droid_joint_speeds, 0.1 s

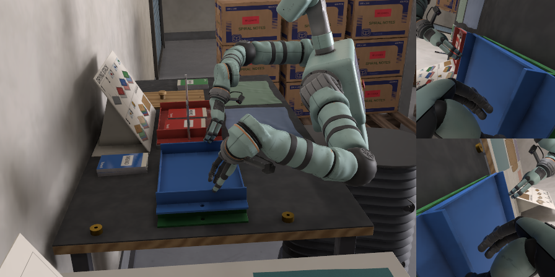R joints 115 3 -74 76 92 -54 0, 408 308 915, 42 16 -89, -34 94 0, 31, tips 13 18 104, 18 61 105, 3 62 105. L joints -25 62 66 97 149 -112 -59, 310 585 915, 43 16 -89, -34 94 0, 32, tips 13 -17 104, 18 -61 105, 4 -62 105. Torso joints 140. Base. Camera 39 1508 1444, 27 -88 -39, -96 -28 -3

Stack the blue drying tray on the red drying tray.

[-0.12, -0.08, -0.07, -0.13, -0.10, 0.08, -0.13, 0.68, 0.000, 0.000, 0.000, 0.000, 0.000, 0.000, 0.000, 0.000, 0.000, 0.17, -0.05, -0.21, -0.07, -0.18, 0.07, -0.13, 0.68, 0.000, 0.000, 0.000, 0.000, 0.013, 0.000, 0.000, 0.000, 0.000, 0.000, 0.000, 0.000, 0.00]
